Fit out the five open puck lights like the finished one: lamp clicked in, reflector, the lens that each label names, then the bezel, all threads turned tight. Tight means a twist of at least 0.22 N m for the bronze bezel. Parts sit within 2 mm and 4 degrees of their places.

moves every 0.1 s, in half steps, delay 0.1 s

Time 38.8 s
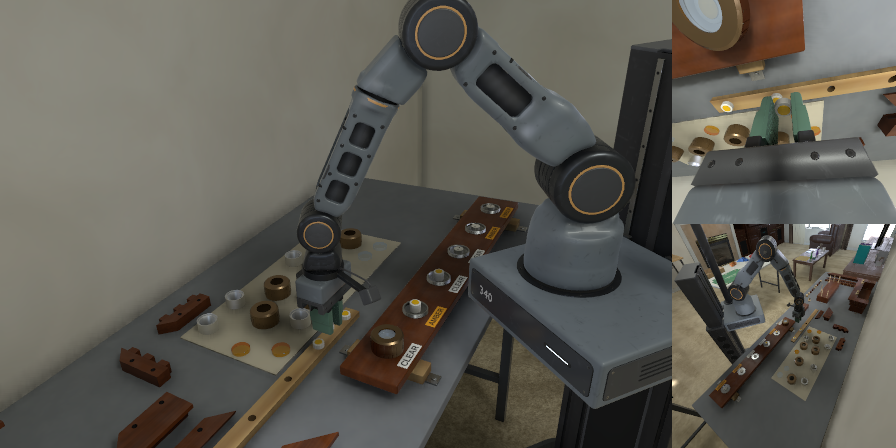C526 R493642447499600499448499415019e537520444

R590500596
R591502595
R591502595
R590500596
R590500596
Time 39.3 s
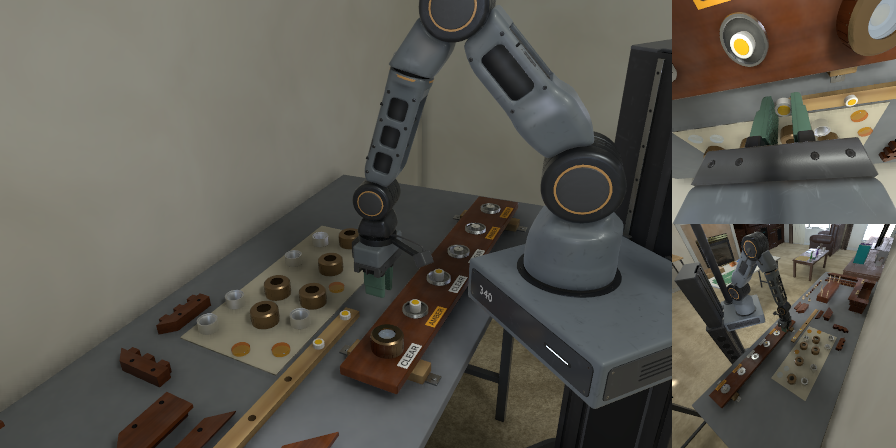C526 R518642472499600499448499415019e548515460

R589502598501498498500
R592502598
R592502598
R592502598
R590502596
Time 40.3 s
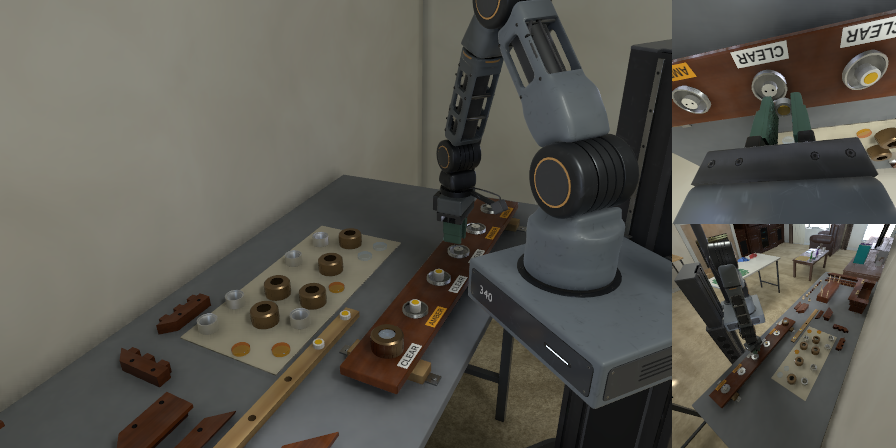C526 R562643520499600500449499414019e574516488

hold
hold
R500500500
R500502500
R500510500
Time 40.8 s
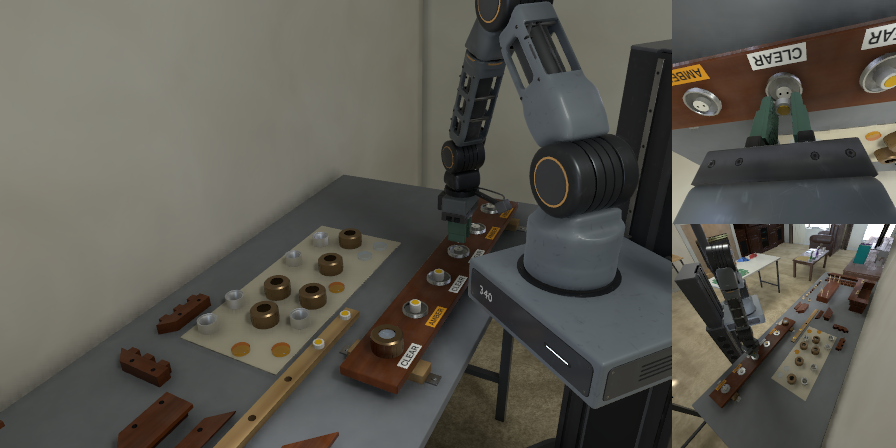C526 R564645522499600500449500414019e575518490

R500516500
R500518500
R499518502
R500516500
R500512500
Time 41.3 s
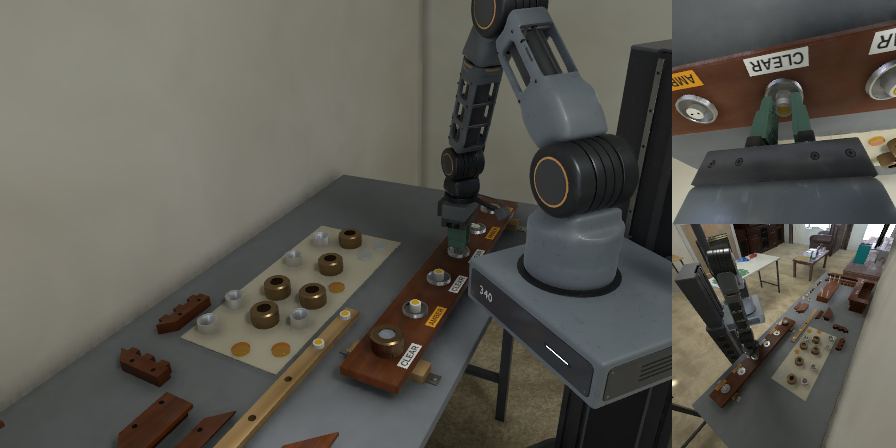C526 R564649522500600500449500414019e574520493

R500508500
R500506500
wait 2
R500506500
R500510500
R500512500
R500516500
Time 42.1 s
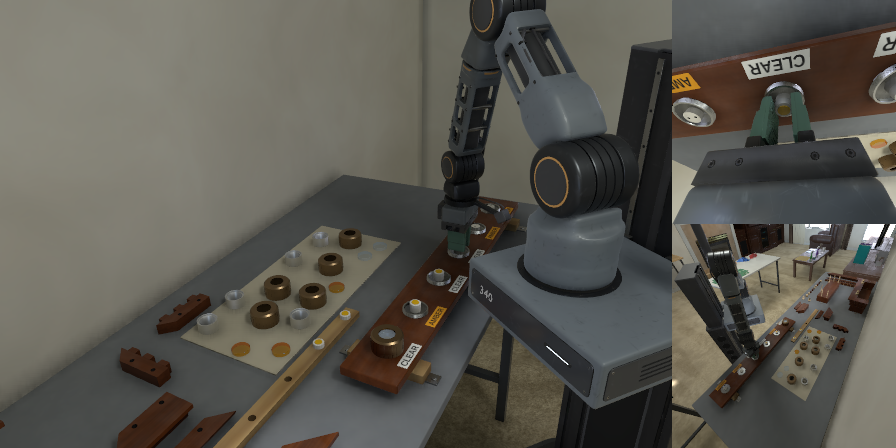C526 R564650522499600500449500414019e574522494

R500516500
R500518500
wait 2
R500512500
R500506500
R500502500
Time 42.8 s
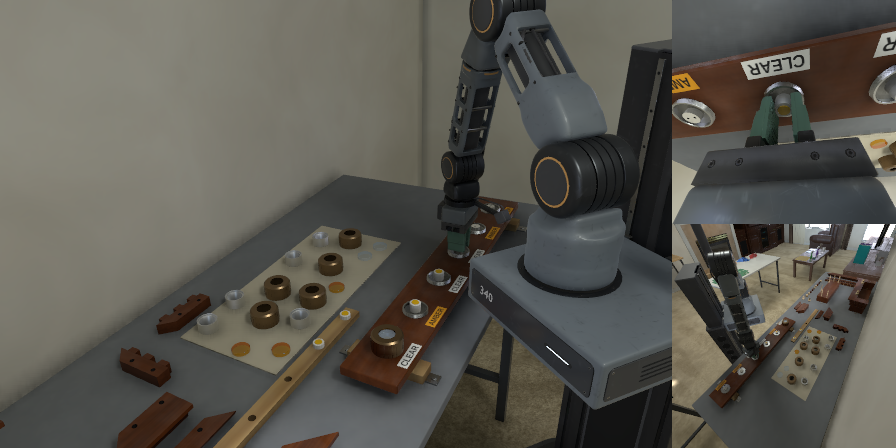C526 R564651522499600500449500414019e574522494

R500498500
hold
hold
R500498500500500500517
hold
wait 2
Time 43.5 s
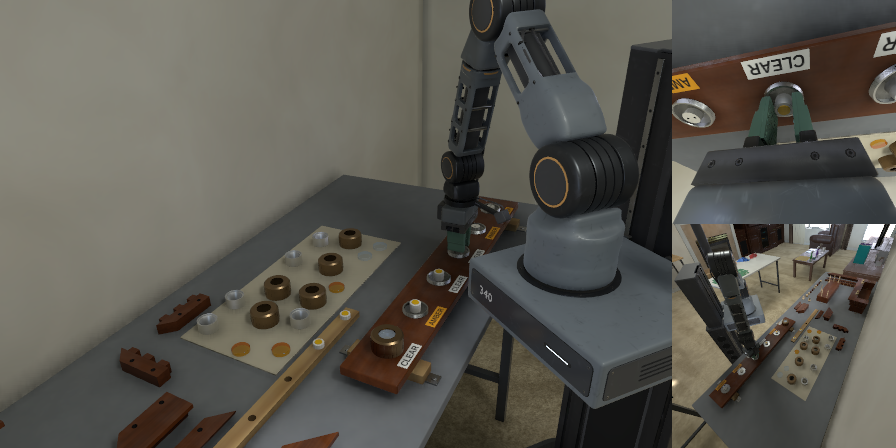C526 R564650522499600500449500414026e574522494

hold
hold
R497488498
R490470490
R469464474
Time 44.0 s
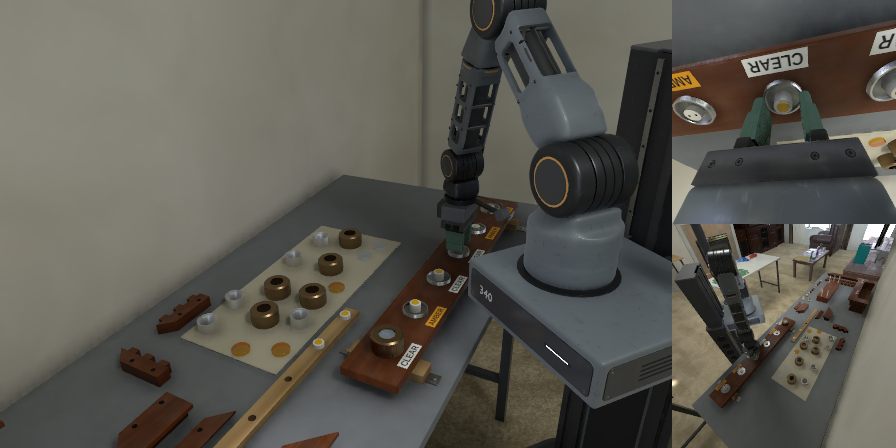C526 R564648522499600500449500414036e574521493

R442472451
R423484433
R413492423
R409496421
R407500421
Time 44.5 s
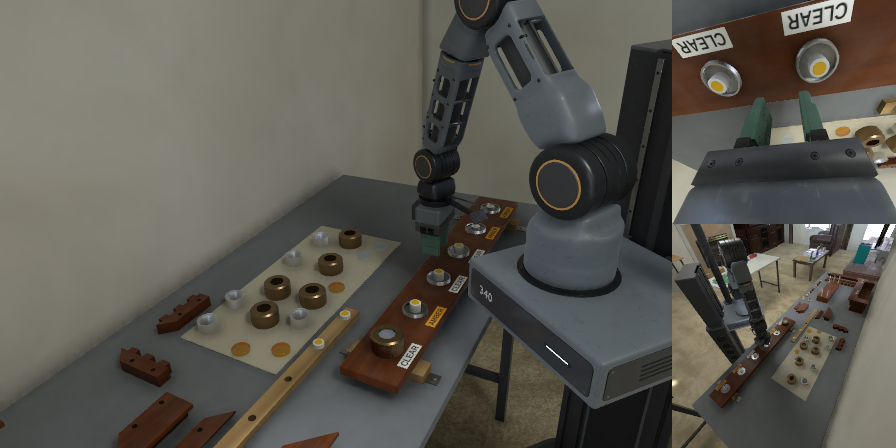C526 R546643506500600500449500414036e565515482

R406502418
R406502418
R406500418
R407500421499502502500
R407500421
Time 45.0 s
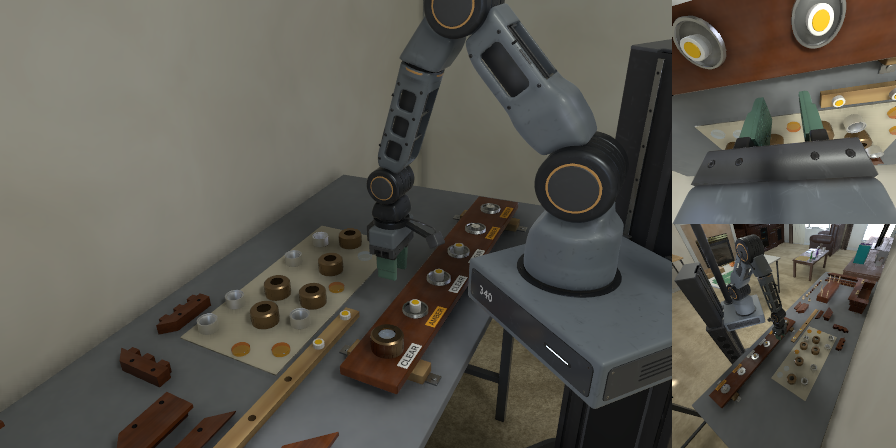C526 R521643485500600500449500414036e551515468

R405502420
R405504420
R405504420
R411510425
R423518433
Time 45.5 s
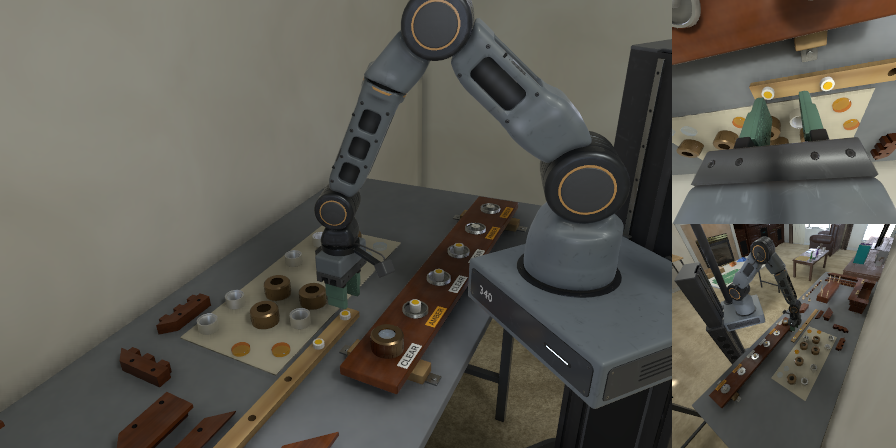C526 R496643463500600500448500415036e539520455

R442526451
R465532471
R484528485
R494514495
hold
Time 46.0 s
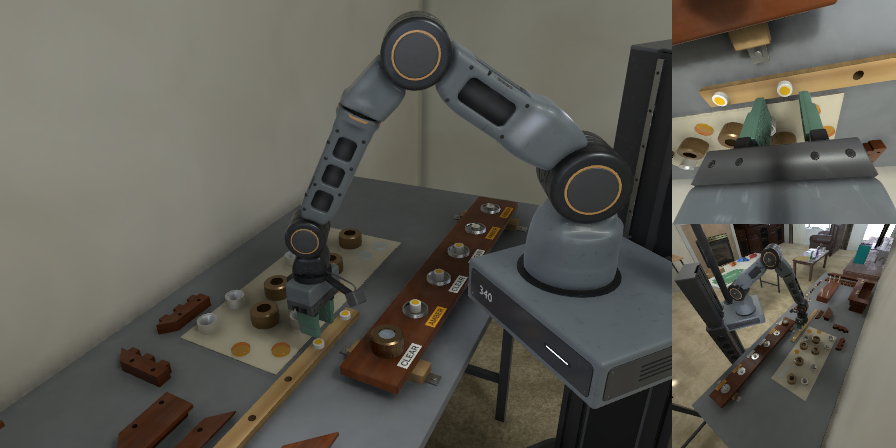C526 R485650453500600500448500415036e530528448

hold
R500516500
R500532500
R502538501
R500534500
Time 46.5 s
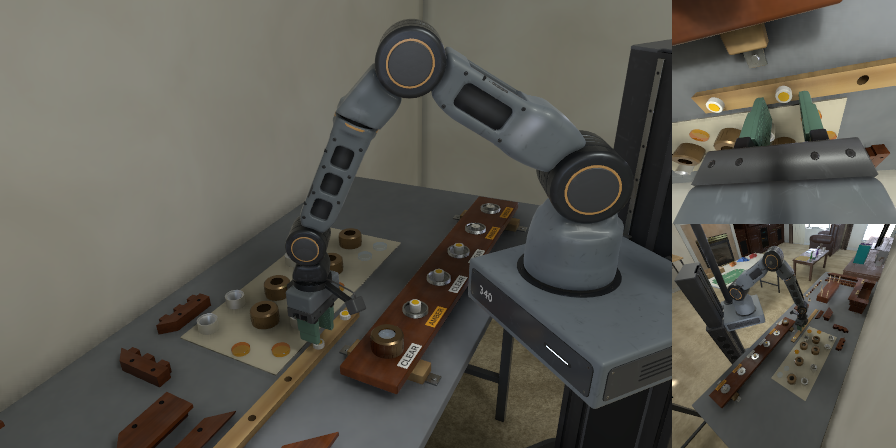C526 R485654454500600500448499415036e528531449

R500524500
R500516500500500500472
R500510500
hold
R500502500
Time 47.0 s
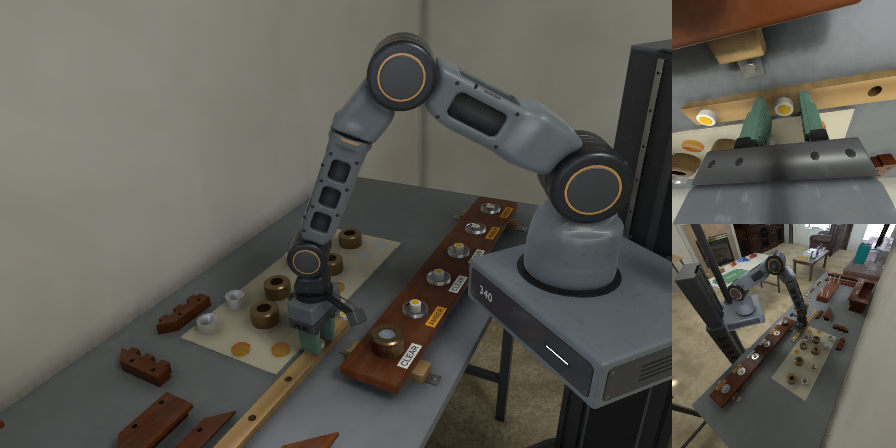C526 R485660454500600500448499415036e525536449

hold
hold
hold
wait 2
R502474501
R505446506
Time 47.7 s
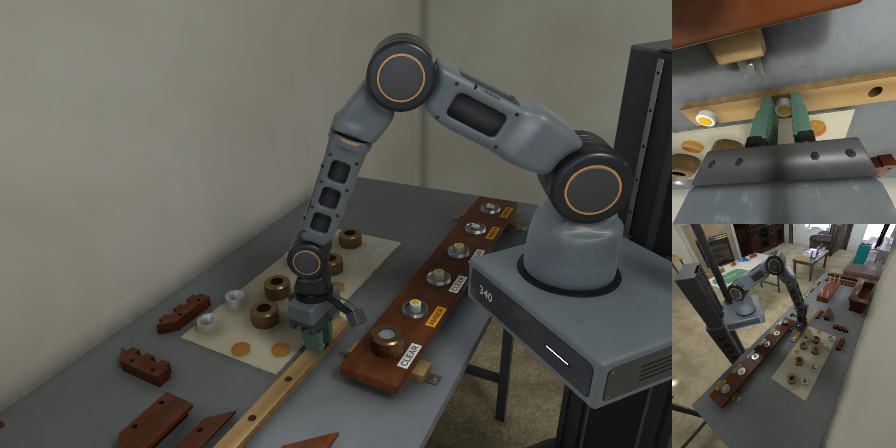C526 R485660454500600500448499415019e525536449

R523428525
R548426546
R569444568
R583470583
R588490589
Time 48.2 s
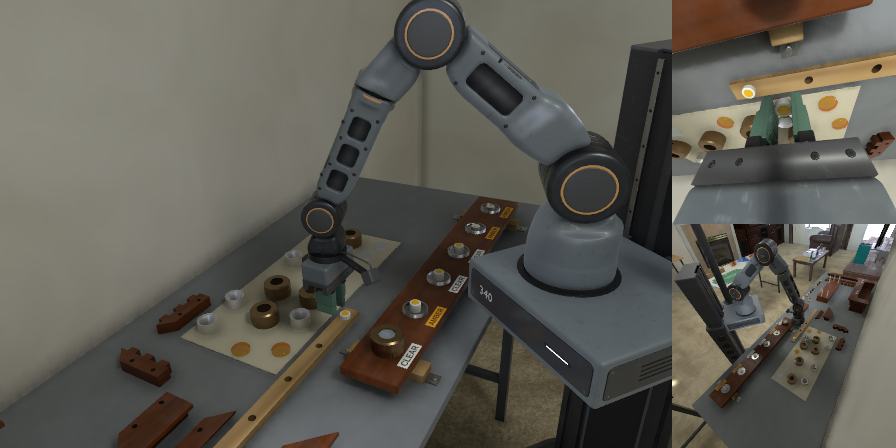C526 R494643463499600499448499415019e537521453

R591498589
R592500590
R591500592
R591502592
R592502590
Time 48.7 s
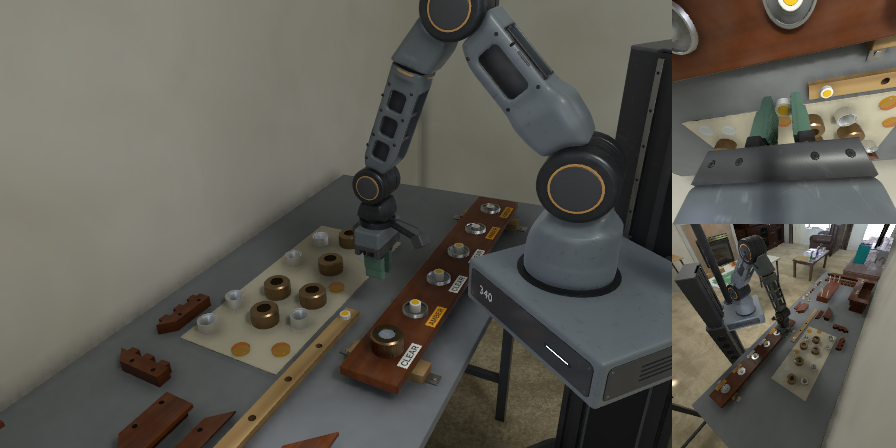C526 R518642487499600499448499415019e550516468

R592502590
R591502592
R592502593
R592500593
R591500592
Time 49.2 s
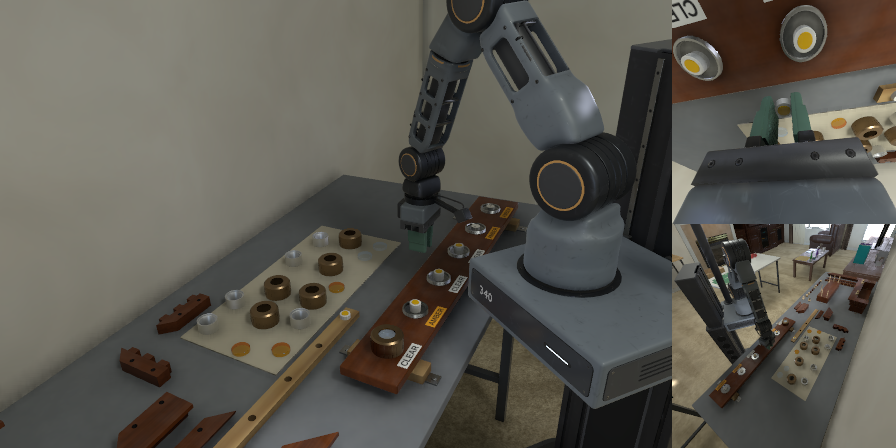C526 R543642512499600499448499415019e564516482

R591502592
R591504592
R591502592501498498500
R584504584
R574506574
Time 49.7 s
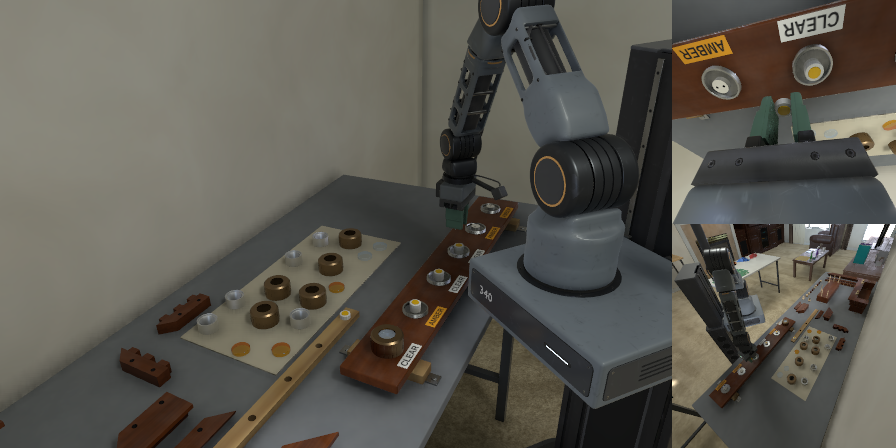C526 R567642536499600500448499414019e578520494

R555510557
R535514537
R517510518
hold
hold
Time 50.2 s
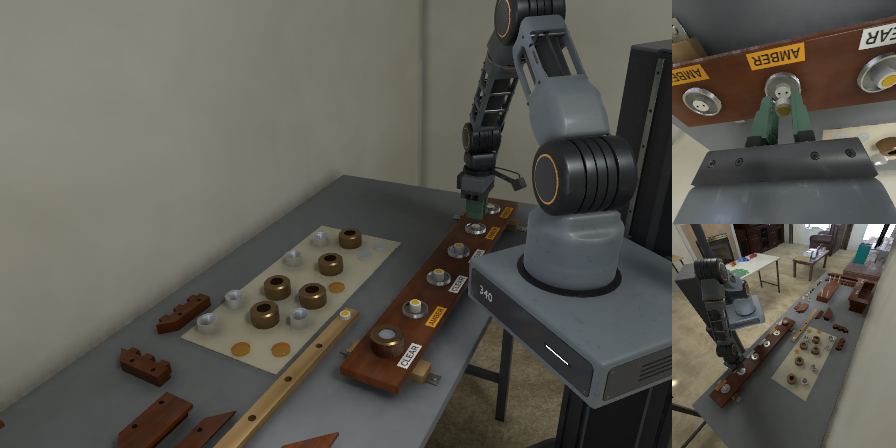C526 R580644549499600500449499414019e586526500

hold
R500510500
R500518500
R500522500
R498520499
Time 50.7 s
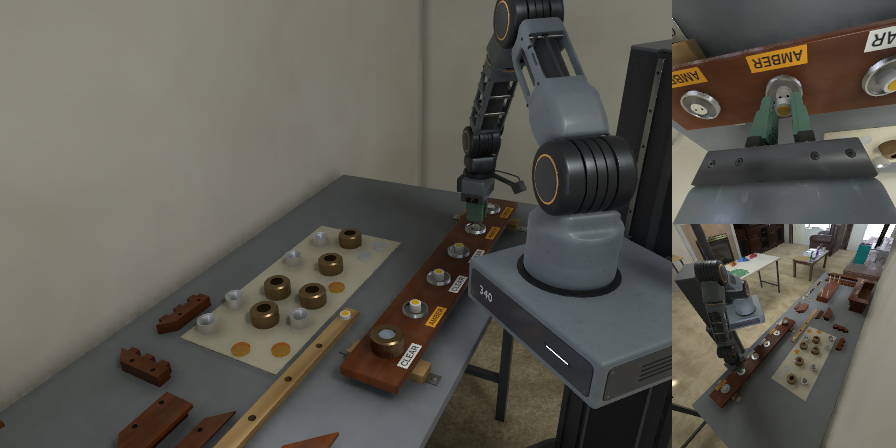C526 R580647549499600500449500414019e585527501

R500516500
R499510502
R500508500
R500508500
hold
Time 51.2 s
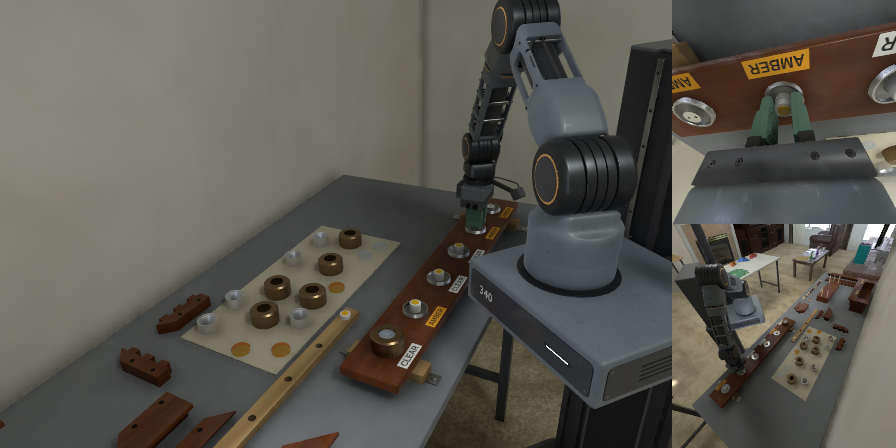C526 R580650549499600500449500414019e585530503

hold
R500506500
R500510500
R500514500
R500516500
R500516500
R500518500
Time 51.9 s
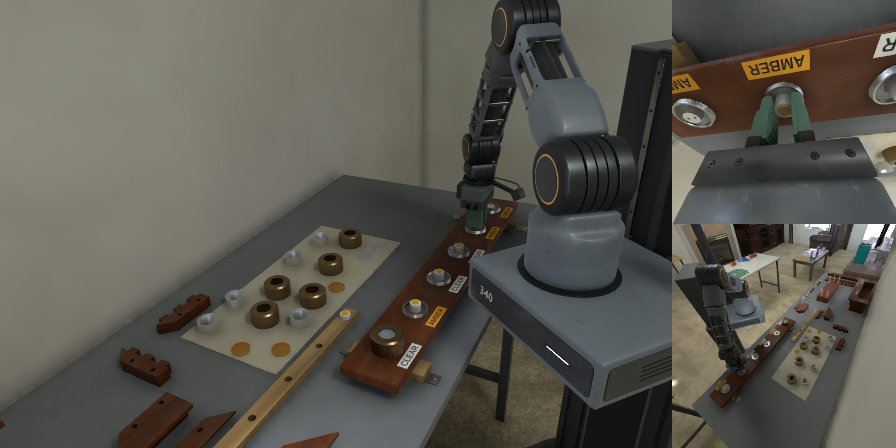C526 R580650549499600500449500414019e585530504

hold
hold
R500512500
R500506500
R500502500
R500498500
R500496500
hold
hold
R500496500500500500517
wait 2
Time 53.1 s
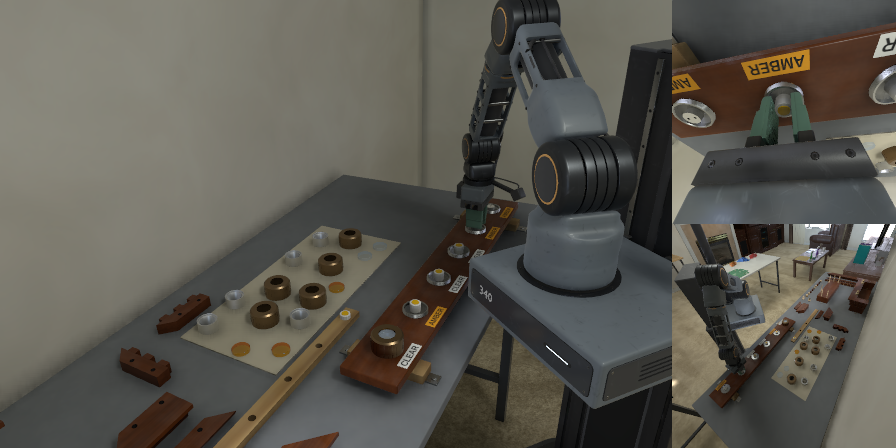C526 R580650549499600500449500414019e585530504

hold
hold
hold
hold
hold
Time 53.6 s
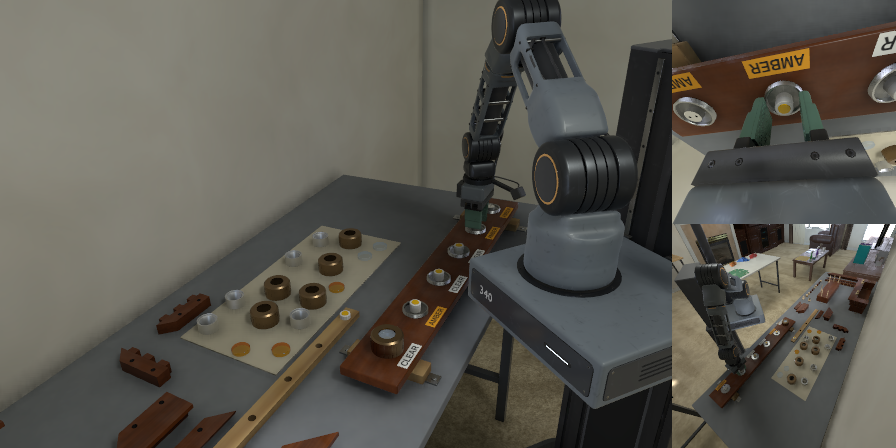C526 R580650549499600500449500414036e585529503

R495490496
R487472487
R466464469
R438472446
R418484430
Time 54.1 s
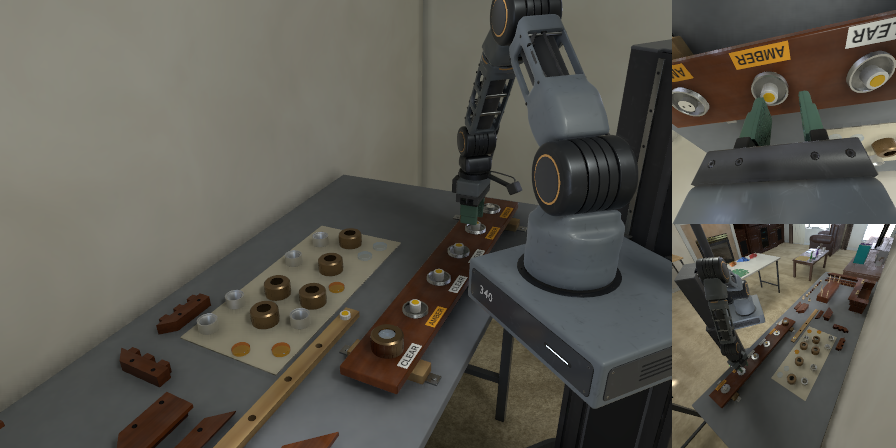C526 R575644545499600500449500414036e583525500

R408494420
R406498416
R406500416
R406500416
R404500414
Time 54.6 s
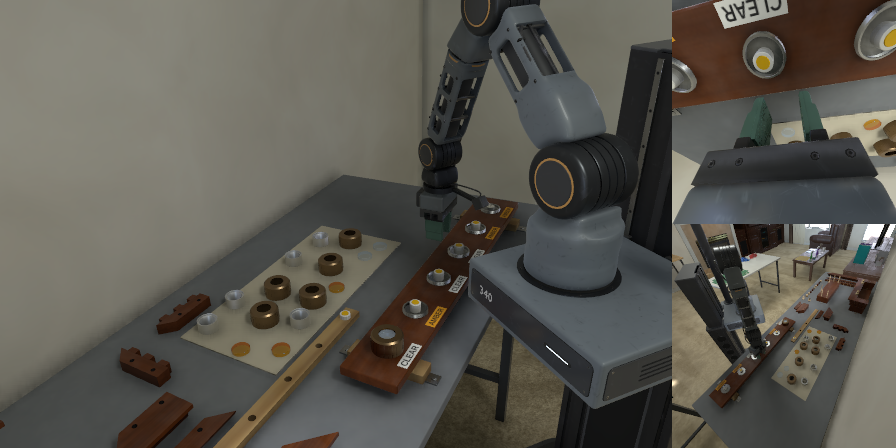C526 R550643523500600500449500414036e569519489

R404500414499502502500
R404500414
R404500414
R403500416
R403502416
